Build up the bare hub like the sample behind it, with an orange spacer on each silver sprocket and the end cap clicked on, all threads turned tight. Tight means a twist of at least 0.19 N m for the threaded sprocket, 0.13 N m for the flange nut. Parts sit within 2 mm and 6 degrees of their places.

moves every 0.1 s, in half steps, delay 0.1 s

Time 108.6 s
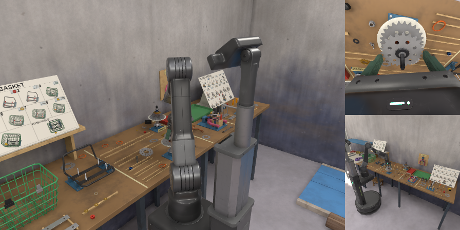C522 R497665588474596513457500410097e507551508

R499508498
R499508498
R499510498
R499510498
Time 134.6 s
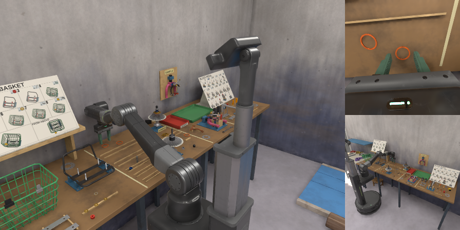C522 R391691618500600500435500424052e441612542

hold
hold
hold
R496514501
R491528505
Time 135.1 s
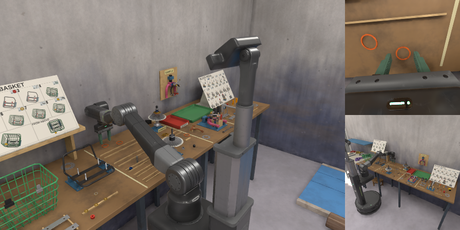C522 R391692618500600500435500424052e441613543

R491532505
R496526501
R500516500
R501510497
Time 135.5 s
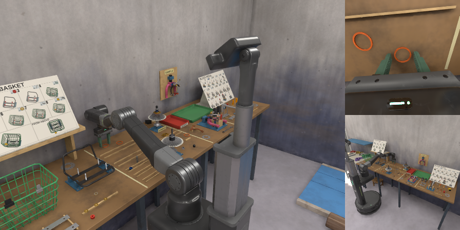C522 R389698619500600500435500424052e440618544

R501504497
hold
R502500499500502500479
hold
hold
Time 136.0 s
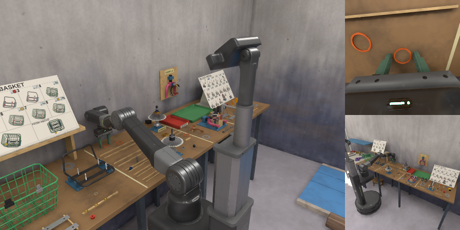C522 R389699619500600500435500424052e440619544

hold
hold
R501500497
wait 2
R501494497
R503484497
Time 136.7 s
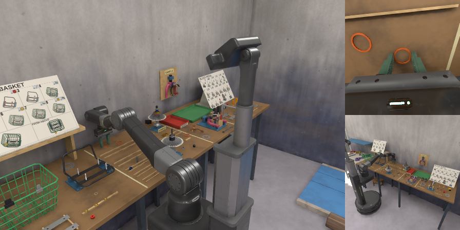C522 R389698619500600500435500424042e440619544

R507468495
R513454495
R528440490
R548434485
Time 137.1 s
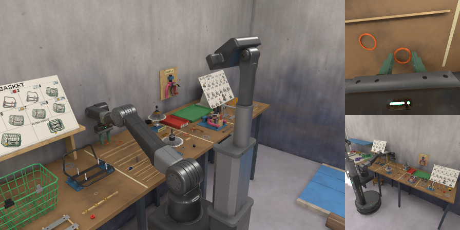C522 R392690618500600500435500424042e443610542

R568428478
R586428473
R597430469
R603436467
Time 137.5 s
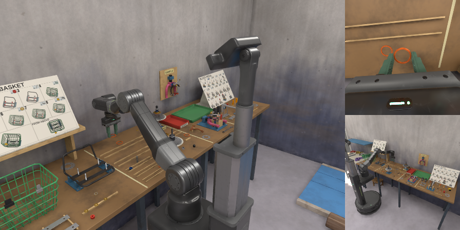C522 R410674613500600500435500424042e455588536

R605440467499502498500
R607442468
R607446468
R609448467
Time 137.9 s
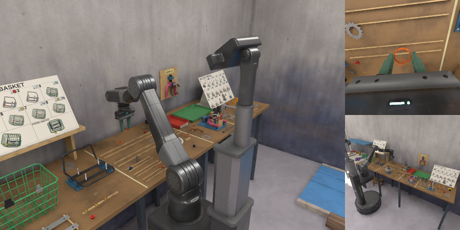C522 R434662606500600500434500425042e470570528

R609450467
R609452467499502498500
R611454465
R612456464
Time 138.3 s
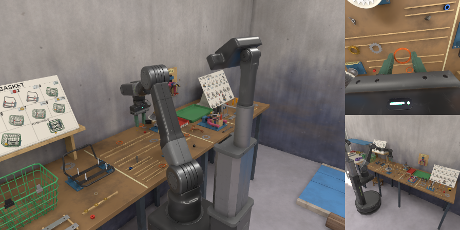C522 R458652599500600500433500425042e485559518

R613460466
R613464466
R611472467499502498500
R607482468
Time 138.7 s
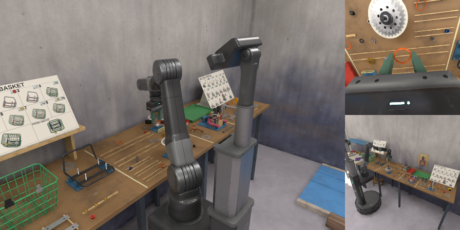C522 R483644592500600500433500426042e498552507

R590502472
R568520478
R542536487
R520544495
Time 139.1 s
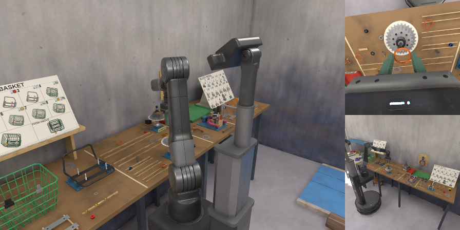C522 R498648587501600500433500426042e503550504

R506550498
R501550497
R499546498
R499540498
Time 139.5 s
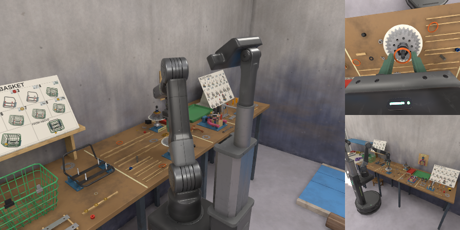C522 R499659587501600499433500426042e502552509

R499524498
hold
hold
hold
hold
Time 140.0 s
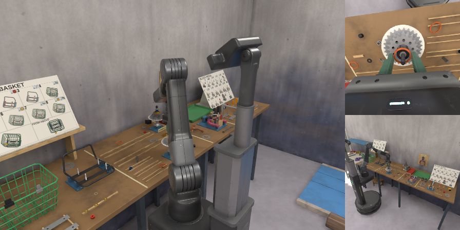C522 R499662588501600500433500426042e501552511

hold
R497498497
hold
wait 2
R501502497
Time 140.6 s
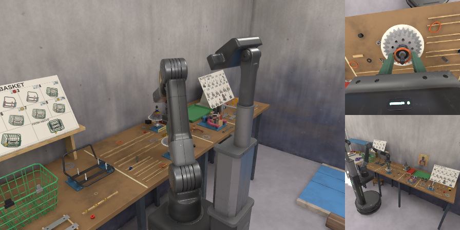C522 R499662587501600500433500426042e501552510

R501506497501500502500
R501508497
R499510498
R499510498
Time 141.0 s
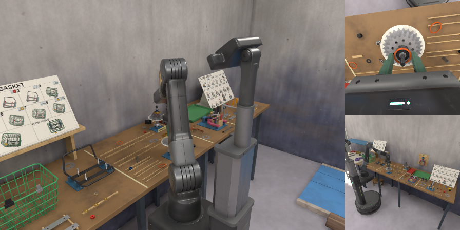C522 R499664587500600500433500426042e501553511

R499510498
R501508497
R501508496
R499508496
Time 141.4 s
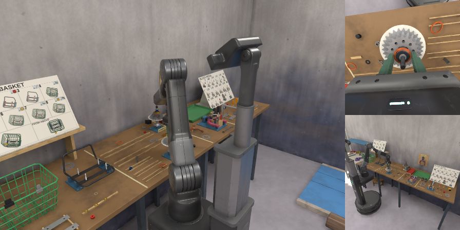C522 R499666587500600500433500426042e501553512

R499510498
R501510497
R499508498
R499508498
